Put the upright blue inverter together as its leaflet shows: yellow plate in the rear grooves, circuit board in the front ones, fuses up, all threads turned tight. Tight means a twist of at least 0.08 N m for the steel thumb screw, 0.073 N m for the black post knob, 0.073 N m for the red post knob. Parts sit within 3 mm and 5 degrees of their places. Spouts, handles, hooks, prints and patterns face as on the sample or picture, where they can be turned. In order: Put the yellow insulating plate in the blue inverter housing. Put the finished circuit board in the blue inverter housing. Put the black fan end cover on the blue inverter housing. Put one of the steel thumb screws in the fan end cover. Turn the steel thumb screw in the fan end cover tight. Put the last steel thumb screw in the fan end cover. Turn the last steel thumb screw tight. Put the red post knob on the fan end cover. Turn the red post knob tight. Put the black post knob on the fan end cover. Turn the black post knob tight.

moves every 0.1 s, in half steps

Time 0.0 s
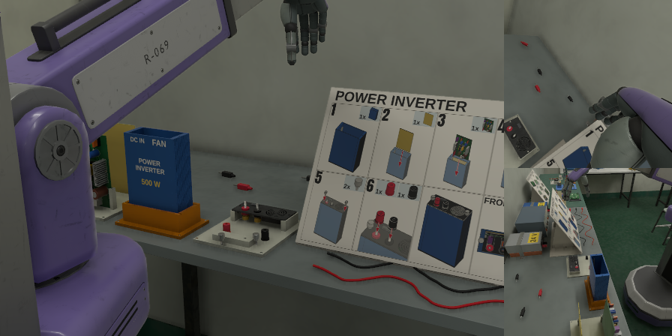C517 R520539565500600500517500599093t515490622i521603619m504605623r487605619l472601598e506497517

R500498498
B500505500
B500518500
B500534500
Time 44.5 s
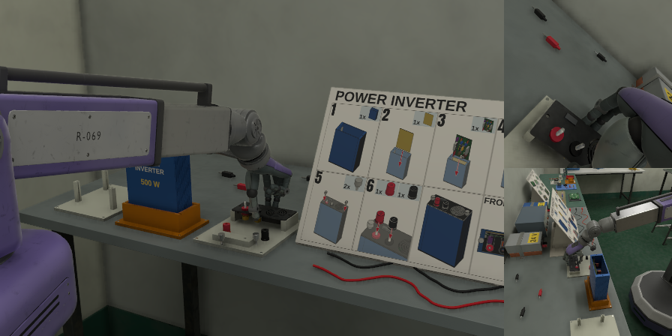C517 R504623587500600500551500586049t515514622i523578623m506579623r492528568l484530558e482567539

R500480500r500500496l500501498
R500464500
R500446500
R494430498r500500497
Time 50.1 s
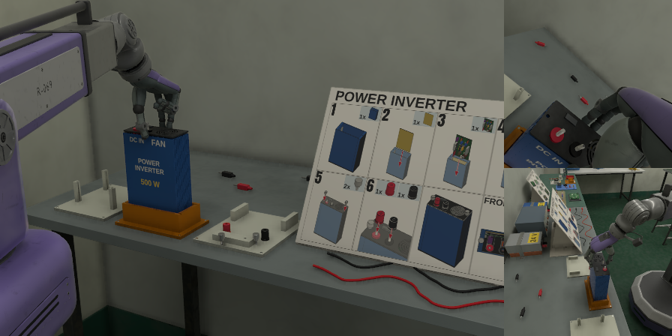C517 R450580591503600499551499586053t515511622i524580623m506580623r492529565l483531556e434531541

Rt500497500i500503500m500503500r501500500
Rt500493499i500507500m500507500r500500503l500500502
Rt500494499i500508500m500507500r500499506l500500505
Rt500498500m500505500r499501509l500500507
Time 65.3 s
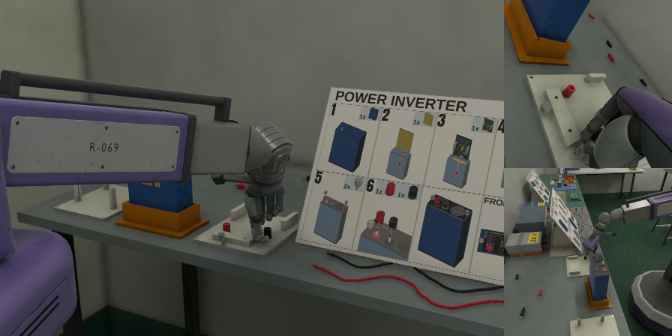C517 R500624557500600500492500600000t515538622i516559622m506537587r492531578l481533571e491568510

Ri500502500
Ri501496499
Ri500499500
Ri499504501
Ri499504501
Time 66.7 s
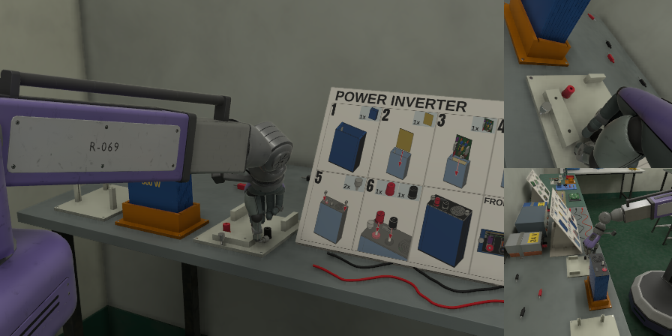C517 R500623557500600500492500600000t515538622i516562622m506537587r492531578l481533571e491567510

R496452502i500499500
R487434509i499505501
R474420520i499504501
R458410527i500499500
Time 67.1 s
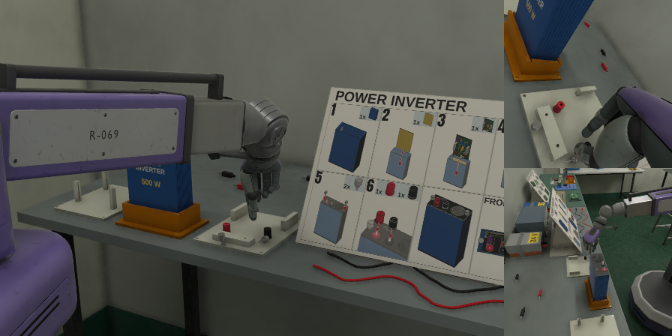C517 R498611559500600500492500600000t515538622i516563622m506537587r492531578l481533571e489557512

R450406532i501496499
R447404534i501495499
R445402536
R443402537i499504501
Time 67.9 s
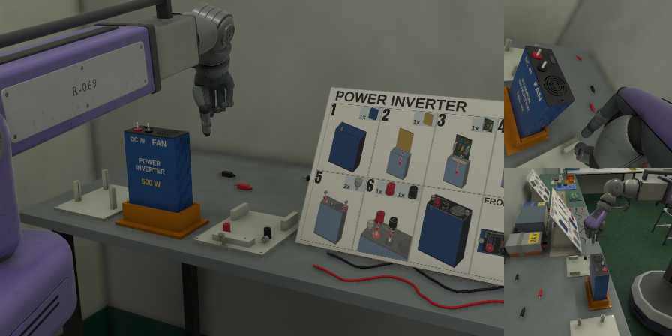C517 R476573574501600500493500600000t515538622i516561622m506537587r492531578l481533571e470525523

R454448532500518502500i499504501
R458466529500524502500i499504501
R462484529500532500500i500499500
R466498525502534500500i501496499
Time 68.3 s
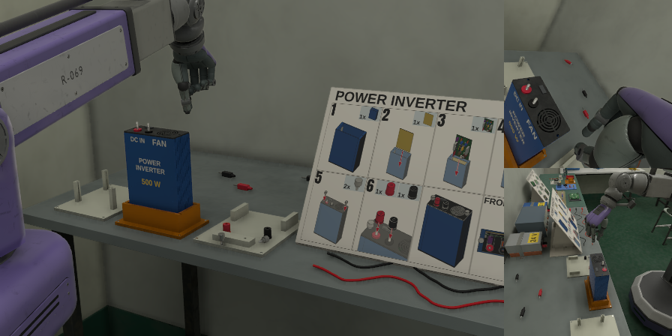C517 R467565580500600500510500600000t515538622i516563622m506537587r492531578l481533571e459519529

R474512520502530500500i501495499
R481522514500522500500
R491530509500514500500i499504501
R496532502
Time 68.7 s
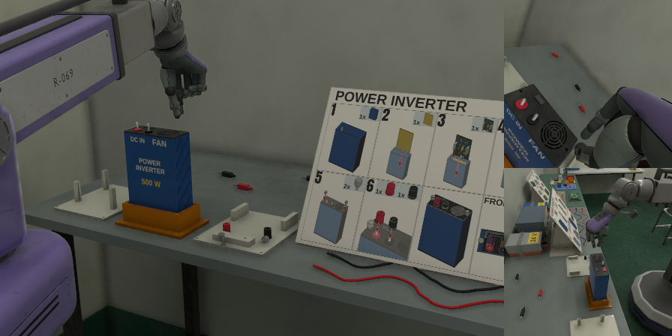C517 R463570584500600500526500597000t515538622i516560622m506537587r492531578l481533571e452523532

R500526498i499503501
R500514498i500497500
R500506498i501496499
Ri501495499
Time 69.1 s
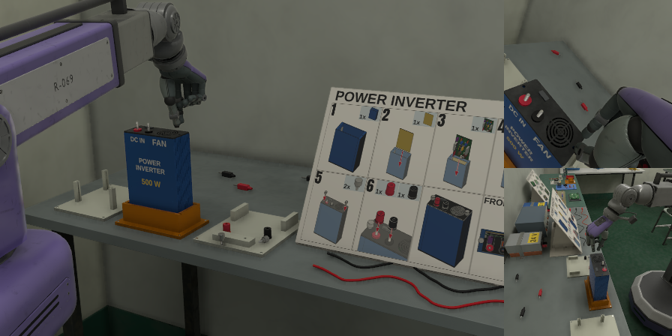C517 R462574584500600500527500596000t515538622i516560622m506537587r492531578l481533571e452526532

hold
R502498498i499504501
Ri499504501
Ri499500500
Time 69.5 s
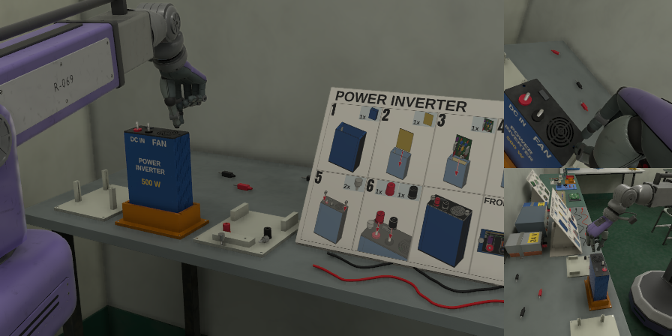C517 R463574584500600500527500596000t515538622i516561622m506537587r492531578l481533571e452526532

Ri501496499
hold
Ri501497499
Ri499505501
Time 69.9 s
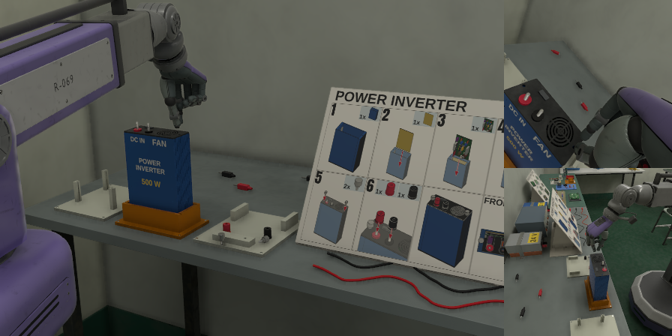C517 R463574584500600500527500596000t515538622i517557621m506537587r492531578l481533571e452526532

Ri499507501
Ri499506501
hold
Ri500502501
hold
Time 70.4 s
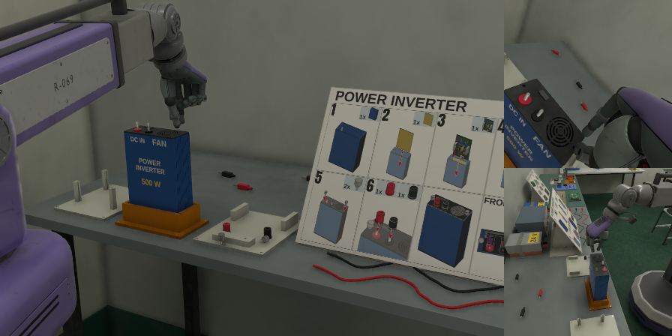C517 R463574584500600500527500596000t515538622i516564622m506537587r492531578l481533571e452526532

Ri499500500
Ri500497500
Ri500496499
Ri501496499
Ri500499500
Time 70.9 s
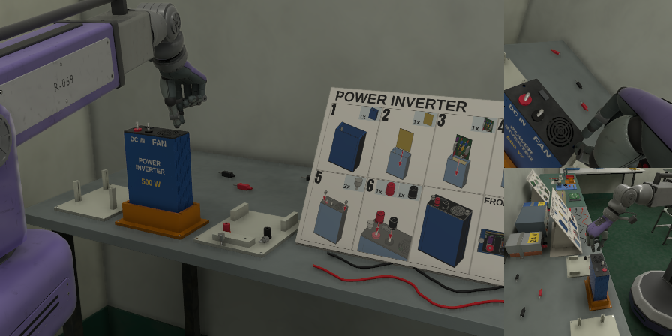C517 R463574584500600500527500596000t515538622i516561622m506537587r492531578l481533571e452526532

Ri500503501
hold
Ri500499500
Ri500496499
Ri501495499
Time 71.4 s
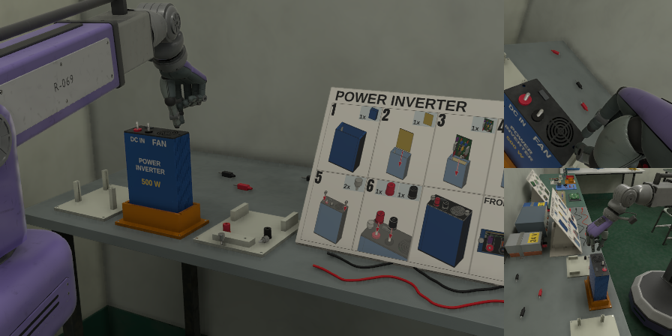C517 R463574584500600500527500596000t515538622i516561622m506537587r492531578l481533571e452526532

hold
Ri500504501
Ri499504501
hold
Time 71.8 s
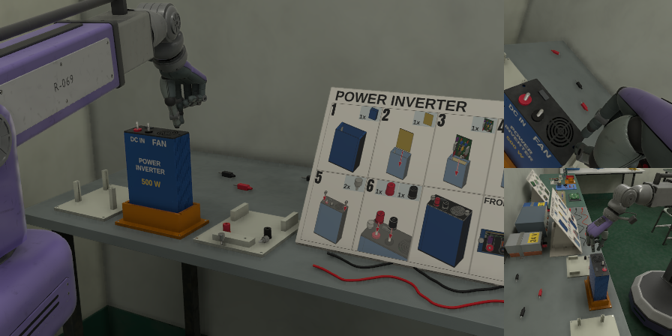C517 R463574584500600500527500596000t515538622i516563622m506537587r492531578l481533571e452526532

Ri500497499
Ri501496499
Ri500497500
Rt500499500i499505501
Ri499504501
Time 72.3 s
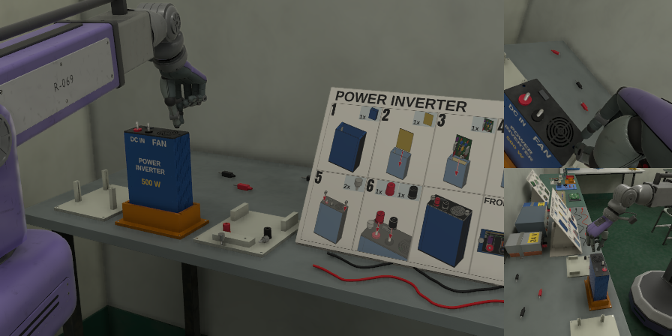C517 R463574584500600500527500596000t515538622i516562622m506537587r492531578l481533571e452526532

Ri500499500
Ri501496499
Ri501495499
hold
Ri499505501
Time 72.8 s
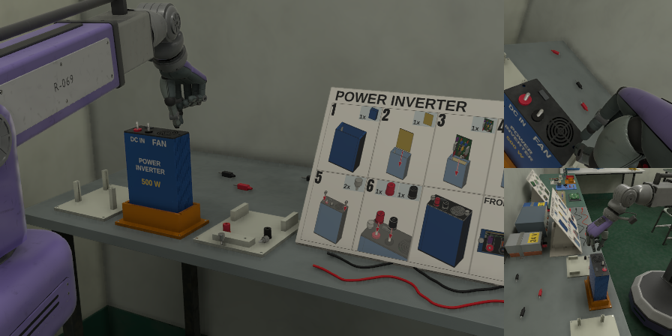C517 R463574584500600500527500596000t515538622i517558621m506537587r492531578l481533571e452526532

Ri499503501
Ri500499500
hold
Ri501496499
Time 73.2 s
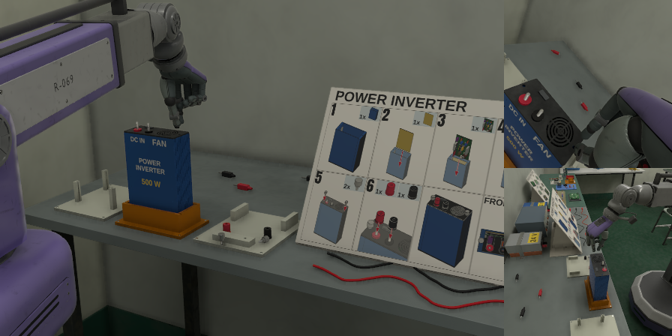C517 R463574584500600500527500596000t515538622i516559622m506537587r492531578l481533571e452526532

Ri501496499
hold
Ri500499500
hold
Rt500499500i499502501
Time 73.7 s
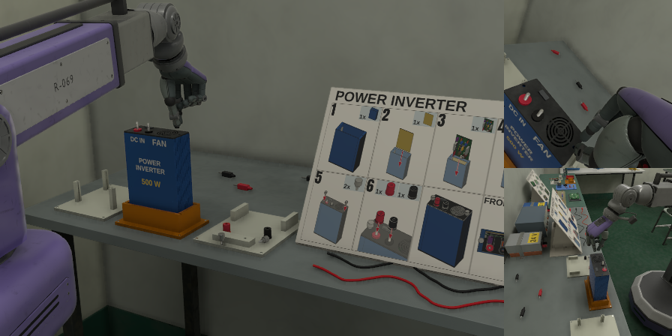C517 R463574584500600500527500596000t515538622i517555621m506537587r492531578l481533571e452526532

R508494493t500496500i499507501
R519488488t500493500i499509502
R538488477t500490500i499511501
R557492465t500491500i499509501
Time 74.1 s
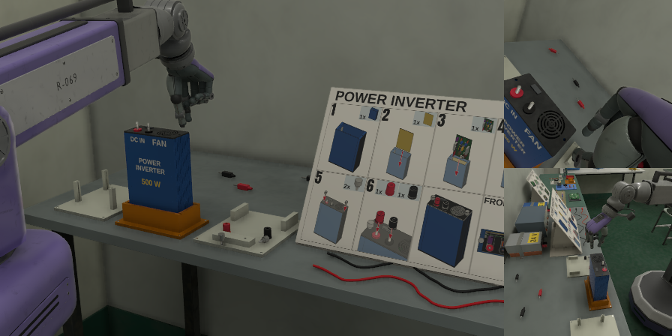C517 R468572581500600500527500596007t515529622i516566623m506537587r492531578l481533571e455525530

R573504454
R580520449
R580538451
R577556456
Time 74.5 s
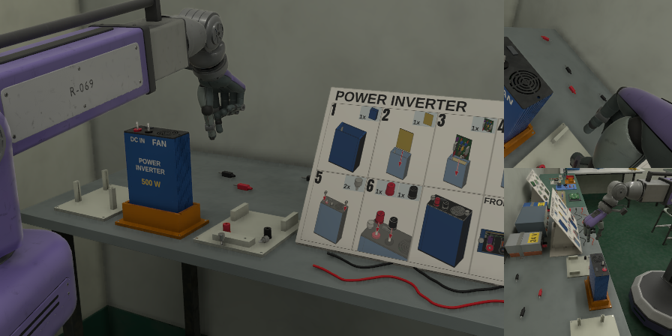C517 R483578571500600501527500596013t515525622i515570623m506537587r492531578l481533571e467528522

R571568460
R567576461
R565574463
R565574463
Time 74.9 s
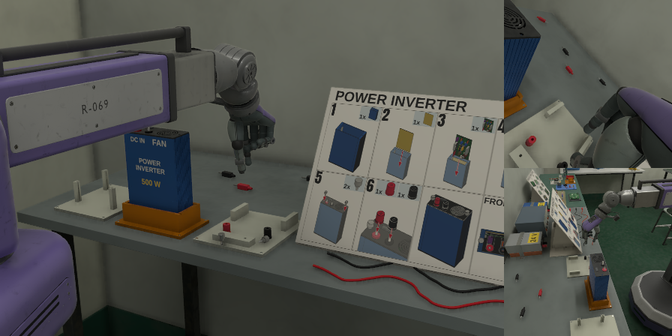C517 R497593564500600501527500596013t515525622i515570623m506537587r492531578l481533571e479540515

R557568465
R548556472
R536542479
R523526486
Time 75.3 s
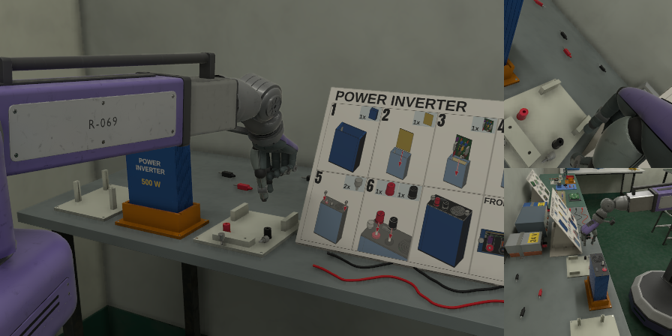C517 R506604559500600501527500596013t515525622i515570623m506537587r492531578l481533571e487550511

R511512491
hold
R500500498
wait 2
R500498500
R500498500500496500500
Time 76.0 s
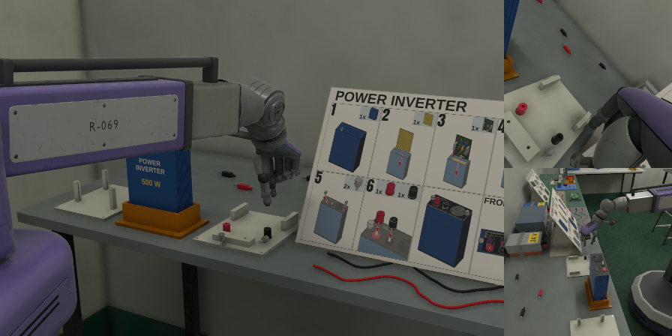C517 R507605558500600500527500596013t515525622i515570623m506537587r492531578l481533571e488552510

R500500500500492500500
R500506500500484500500
R498510500500476500500
R496512500500468500500
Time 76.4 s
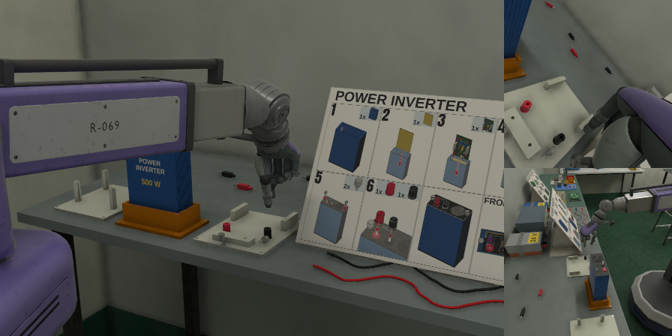C517 R507606559500600500516500599013t515525622i515570623m506537587r492531578l481533571e491553511

R496512500500464500500
R498514500500462500500
R498514500500462502500
R496516500500460502500
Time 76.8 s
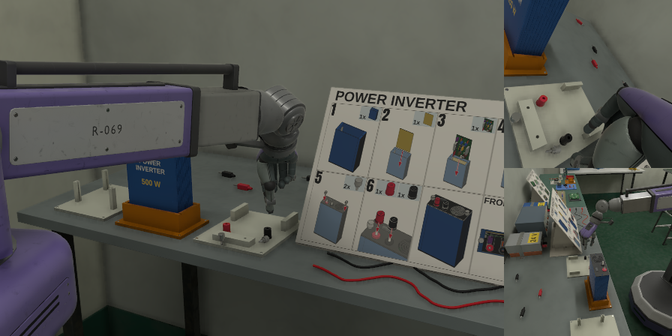C517 R506609559500600500491500600013t515525622i515570623m506537587r492531578l481533571e497556512

R496514500500462500500
R496514500500462500500
R496514500500462500500
R496516500500462500500
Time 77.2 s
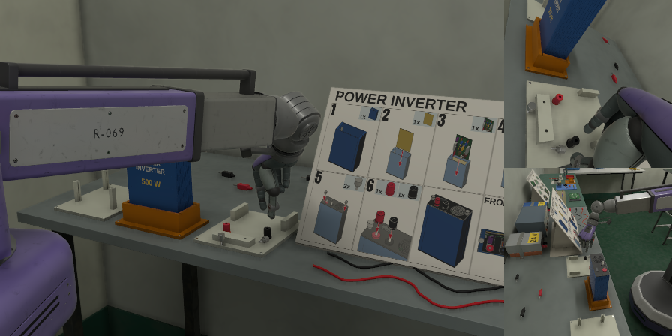C517 R505612559500600501464500593013t515525622i515570623m506537587r492531578l481533571e503558515

R498516500500460500500
R498514502500462502500
R496514502498464500500
R496512500498468500500
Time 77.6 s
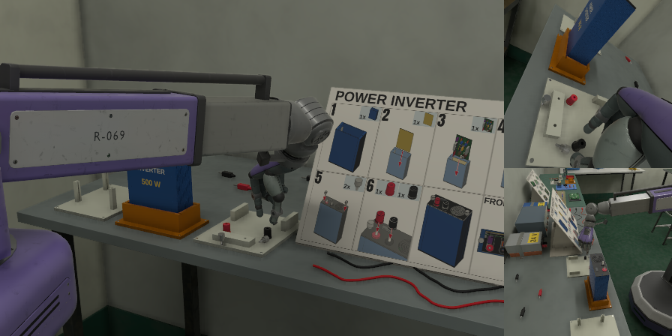C517 R505616560500600500441500581013t515525622i515570623m506537587r492531578l481533571e508561520

R496508500500474500500
R498504500500482500500
R500502500500488500500
hold
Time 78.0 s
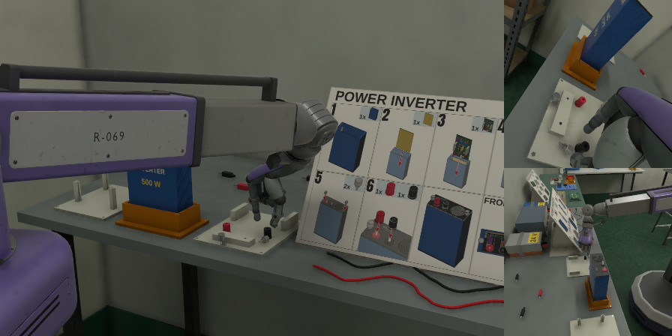C517 R504617560501600500430500571013t515525622i515570623m506537587r492531578l481533571e510563524

R500500498
hold
hold
hold
R500508498
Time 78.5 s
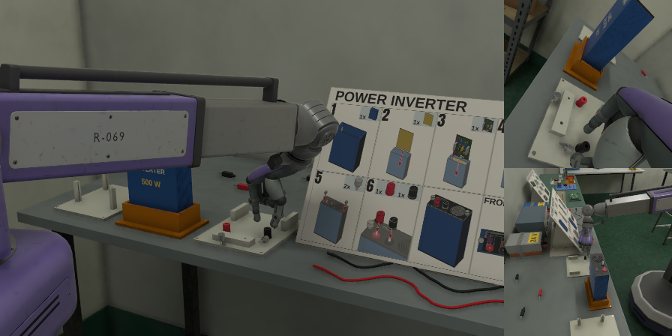C517 R504617560500600500429500571013t515525622i515570623m506537587r492531578l481533571e510563524

R500520498
R500528498
R500530500
R500526500
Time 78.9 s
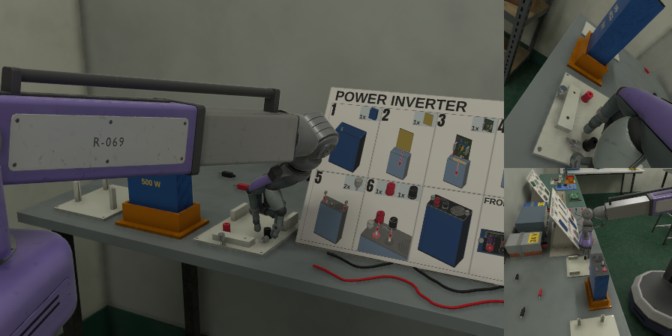C517 R505623560500600500429500571013t515525622i515570623m506537587r492531578l481533571e511567524

R500520500
R498512498
R498506498
hold
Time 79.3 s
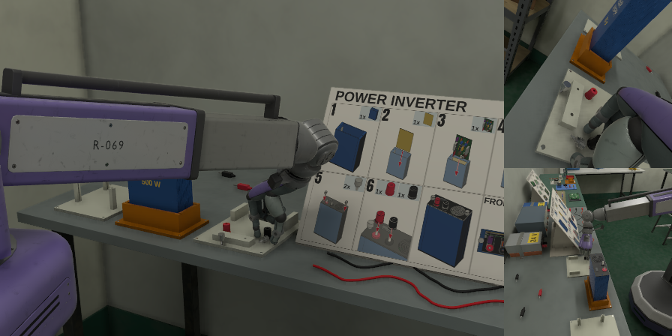C517 R504626560500600500429500571013t515525622i515570623m506537587r492531578l481533571e511570524

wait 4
R502500498
R502502496t500502500i500495500
Rt500506500i501492499
hold
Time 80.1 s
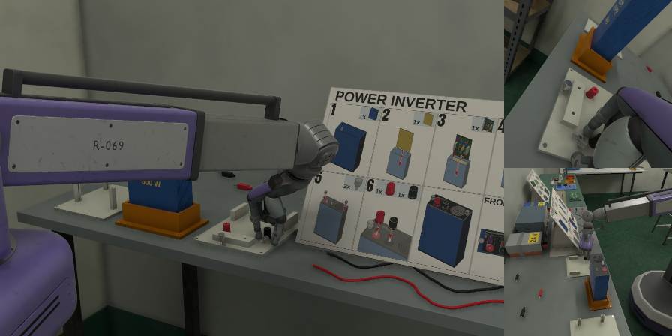C517 R505626559500600500429500571009t515527622i515566623m506537587r492531578l481533571e511571524

Rt500501500
Rt500500499i499500500
hold
hold
Ri500497499
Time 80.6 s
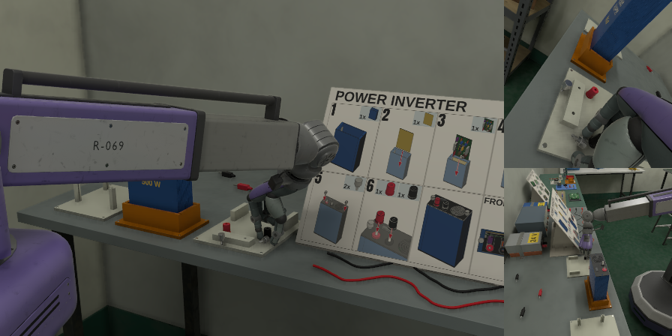C517 R505626559500600500429500571007t515527622i516563622m506537587r492531578l481533571e511571524

Ri501496499
Ri500499500
Ri499504501
Ri499503501
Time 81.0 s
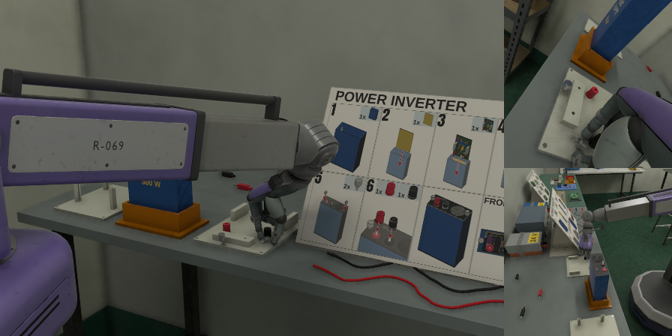C517 R505626559500600500429500571007t515528621i516563622m506537587r492531578l481533571e511571524

Ri500499500
Ri501496499
Ri501495499
hold
Ri499504501
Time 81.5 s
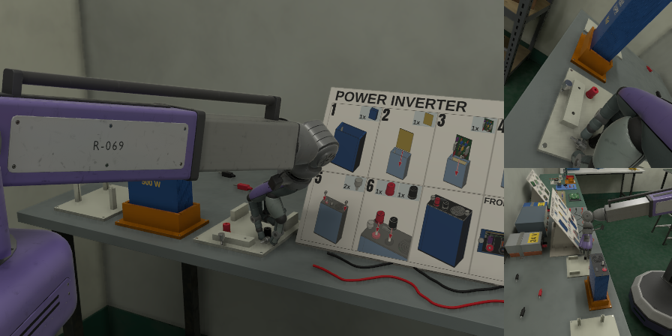C517 R505626559500600500429500571005t515528621i517559621m506537587r492531578l481533571e511571524

hold
Ri499503501
Ri500497499
Ri501496499
hold
Ri499504501
Ri499506501
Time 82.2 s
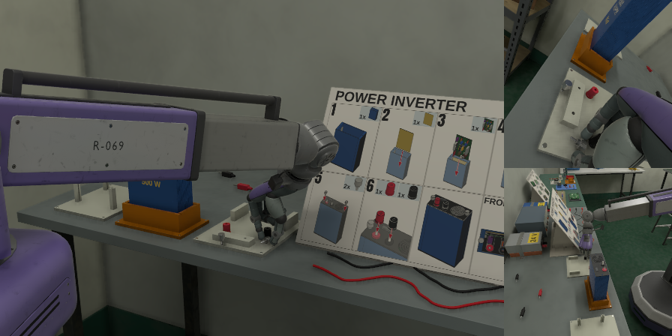C517 R505626559500600500429500571006t515528621i516560622m506537587r492531578l481533571e511571524

Ri499504501
Ri500501500
hold
Ri500499500
Ri500501500
Ri500500501
Ri500497500
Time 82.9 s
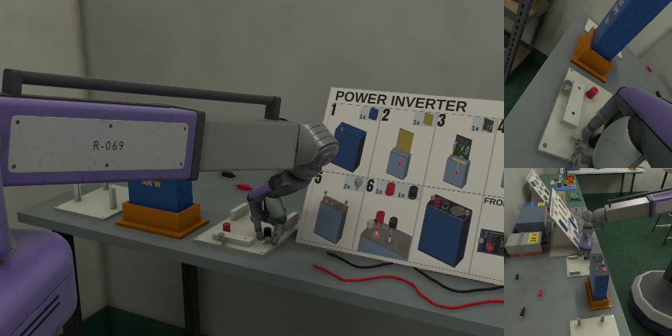C517 R505626559500600500429500571008t515528621i516564622m506537587r492531578l481533571e511571524

Ri500496499
Ri501495499
hold
Ri499503501
hold
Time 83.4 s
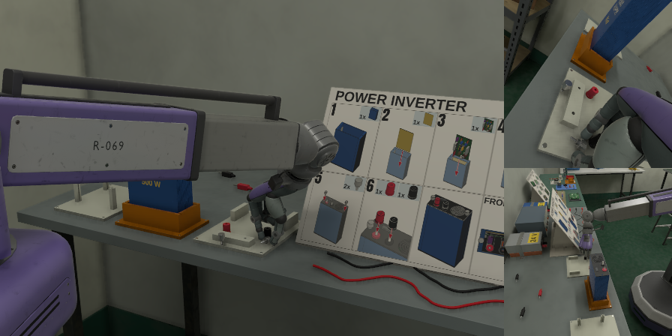C517 R505626559500600500429500571005t515528621i516560622m506537587r492531578l481533571e511571524

hold
Ri500497500
Ri501496499
Ri501495499
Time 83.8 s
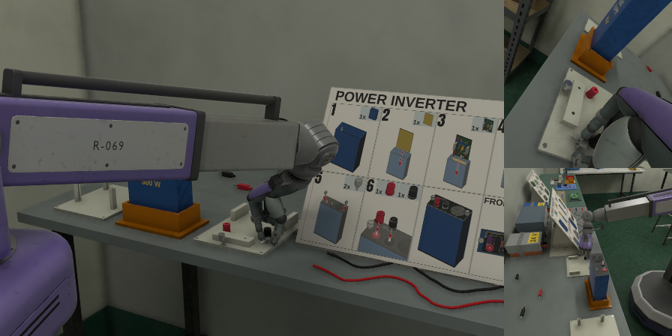C517 R505626559500600500429500571005t515528621i516559622m506537587r492531578l481533571e511571524

hold
Ri499504501
Ri499503501
Ri500499500
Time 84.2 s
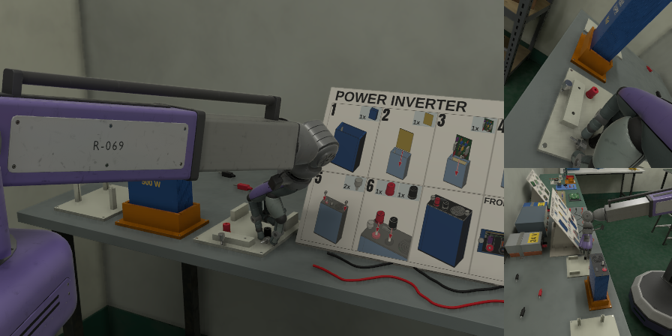C517 R505626559500600500429500571006t515528621i516561622m506537587r492531578l481533571e511571524

Ri501496499
Ri501496499
Ri500497499
Ri499500500
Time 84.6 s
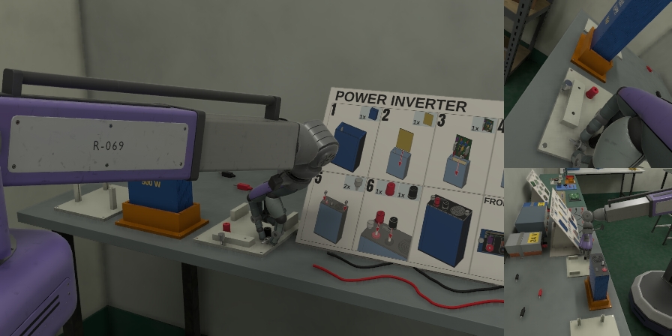C517 R505626559500600500429500571003t515528621i517556621m506537587r492531578l481533571e511571524

Ri499507502
Ri499506501
Ri500501500
hold
Ri499503501
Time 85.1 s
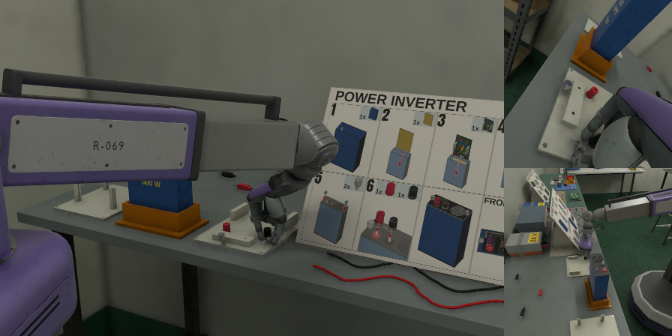C517 R505626559500600500429500571005t515528621i516560622m506537587r492531578l481533571e511571524

Ri499504501
Ri500503501
Ri500498500
Ri501496499
Ri500495499
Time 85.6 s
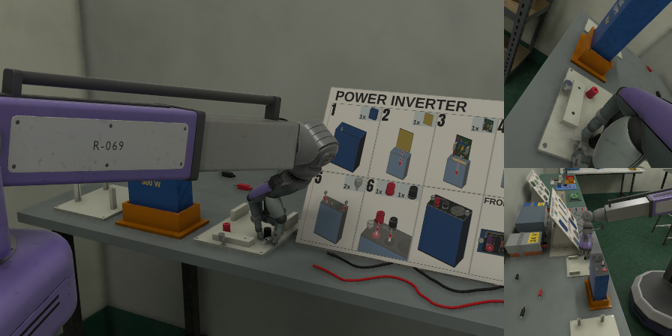C517 R505626559500600500429500571006t515528621i516562622m506537587r492531578l481533571e511571524

hold
Ri499503501
Ri500503501
Ri500499500
Ri501496499
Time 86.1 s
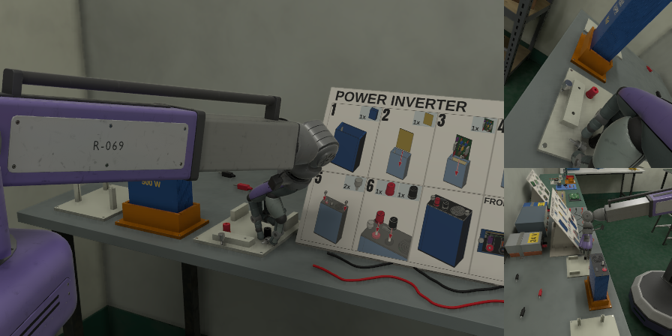C517 R505626559500600500429500571006t515527621i516561622m506537587r492531578l481533571e511571524

Ri500496499
Ri500497499
Ri499503501
Ri499506501
hold
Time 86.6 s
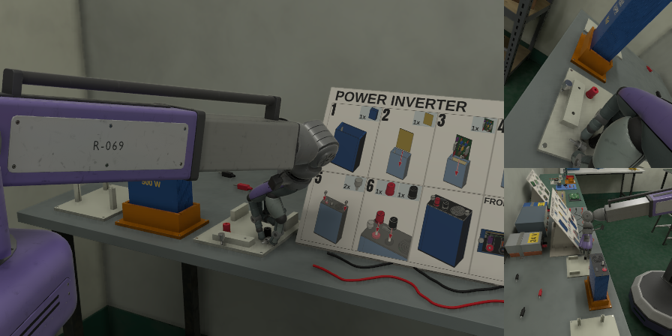C517 R505626559500600500429500571006t515528621i516561622m506537587r492531578l481533571e511571524

Ri500499500
Ri501496499
Ri501495499
hold
Ri499505501
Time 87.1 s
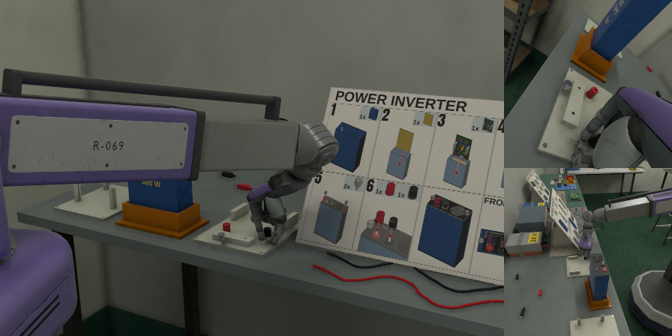C517 R505626559500600500429500571004t515528621i517557621m506537587r492531578l481533571e511571524

Ri499502501
Ri500498500
hold
Ri501496499
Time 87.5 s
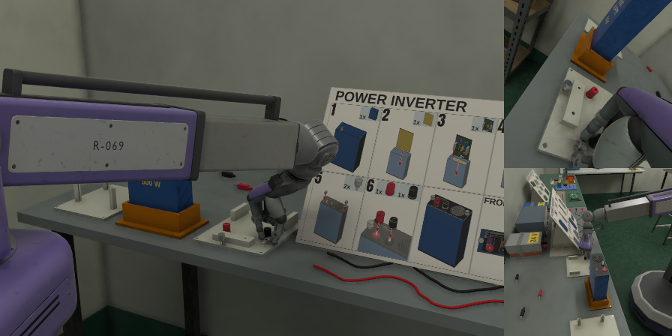C517 R505626559500600500429500571004t515528621i516558621m506537587r492531578l481533571e511571524

Ri501496499
hold
Ri500499500
Ri500499500
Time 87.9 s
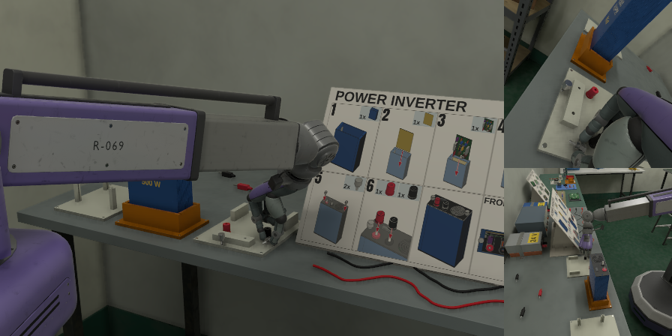C517 R505626559500600500429500571003t515528621i517554621m506537587r492531578l481533571e511571524

Rt500501500i499501500
Rt500507499i500496499m500499499r500500498l501500499
Rt500502501i500499500m500499500r500500499l501500500
hold
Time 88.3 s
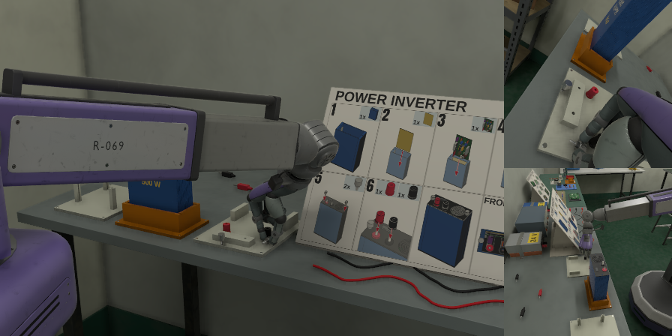C517 R505626559500600500429500571000t515529622i517554620m506536586r492531578l482533570e511571524

Rt501505499i501495499m500500499r500499499l501500500
Rt501510497i501491497m500498496r500499496l501499496
R500496498500502500500
R502492496500506500500t501512497i501491497m501498496r500499496l502499496
